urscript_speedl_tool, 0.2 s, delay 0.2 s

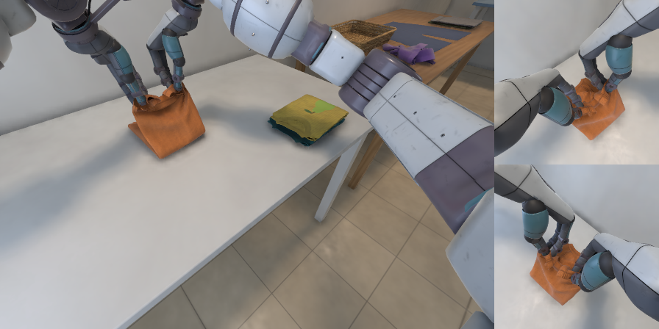R -196 263 559, 8 96 -27, -86 20 46, 1, tips 22 50 151, 27 71 154, 5 71 153. L -267 264 489, 27 96 -8, 47 -20 -86, 0, tips 22 -52 152, 33 -67 154, 5 -66 153. Base. Head -30 46. Camera 1221, 0 72 70, 100 0 0

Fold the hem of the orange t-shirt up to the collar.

speedl(in_tool([-0.024, 0.094, 0.010, 0.10, 0.01, 0.01]), a=5) # right
rq_move(255) # right
set_thumb([0.000, 0.000, 0.000]) # right
set_index([0.000, 0.000, 0.000]) # right
set_middle([0.000, 0.000, 0.000]) # right
speedl(in_tool([-0.028, -0.084, 0.011, -0.12, 0.03, -0.02]), a=5) # left
rq_move(255) # left
set_thumb([0.000, 0.000, 0.000]) # left
set_index([0.000, 0.000, 0.000]) # left
set_middle([0.000, 0.000, 0.000]) # left
set_base([0.000, 0.000, 0.00])
set_head([0.00, 0.00])
